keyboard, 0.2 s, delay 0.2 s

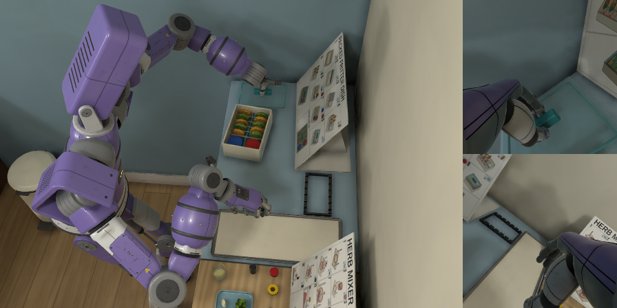R -39 1212 673, -1 100 0, 100 1 -6, 63, tips 15 8 125, 23 86 125, 6 85 126, -10 40 66. L 21 1351 1273, -1 100 0, -15 0 -99, 12, tips 15 -33 124, 24 -60 125, 6 -60 125, -10 -42 57. Base. Camera 1395, -6 81 59, 100 8 0

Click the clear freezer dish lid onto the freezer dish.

L> d8 r38 s22 e13 x12
